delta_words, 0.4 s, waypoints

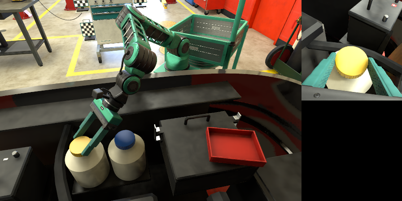R -252 520 367, -62 64 -45, -59 0 81, 72. Camera 1469, -1 66 75, 100 2 0

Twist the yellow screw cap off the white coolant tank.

R left 3 ccw 35 close 15
